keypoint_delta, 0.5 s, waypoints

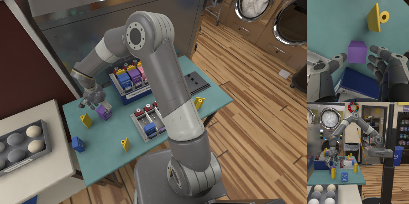R -304 738 463, -1 100 1, -86 -2 51, 63, tips 0 -45 176, 30 42 178, 0 42 178, -30 42 178. Base. Head -14 56. Camera 1704, 0 83 56, 100 0 0

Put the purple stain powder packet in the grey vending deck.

R500516500478500513524501485t500520496i500488499m500487499r500487499 B500500499 E503500
